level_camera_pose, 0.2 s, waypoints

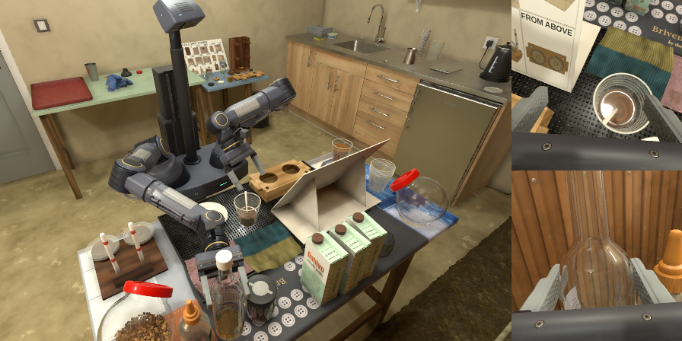R -58 604 370, 29 1 -96, -96 0 -29, 74. L -13 616 819, 51 74 -43, -64 0 -77, 108. Base. Camera 782, 0 58 82, 100 0 0
R486651343529501404404500471074 L497654455551574457436500423108 B500500500

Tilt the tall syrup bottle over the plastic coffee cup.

R485651343529501404404500471064
